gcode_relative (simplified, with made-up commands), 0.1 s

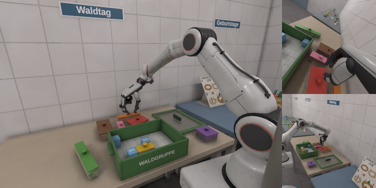R 666 250 979, -4 0 -100, 6 100 0, 32, tips 21 40 177, 34 93 178, 9 93 178, -14 57 94, -30 55 85. Base. Camera -151 418 1329, 92 -27 -27, -29 -96 -3

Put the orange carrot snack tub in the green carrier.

G91 G1 X13.7 Y-0.8 Z-1.0 A0.3 B-0.3 C-0.7 S31.9
